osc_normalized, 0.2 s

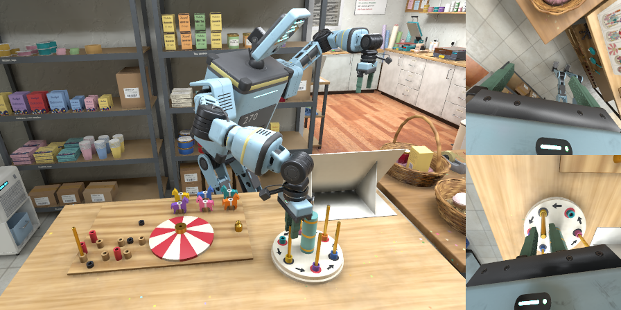R 604 -441 147, -1 -1 -100, -89 46 0, 24. L 422 418 380, 0 0 -100, 0 -100 0, 110. Base. Camera 966 -1044 727, -63 64 -44, 72 69 -2

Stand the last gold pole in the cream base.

[0.000, 0.000, 0.000, 0.000, 0.000, 0.000, 0.57, 0.000, 0.000, 0.000, 0.000, 0.000, 0.000, -1.00, 0.000, 0.000, 0.000]
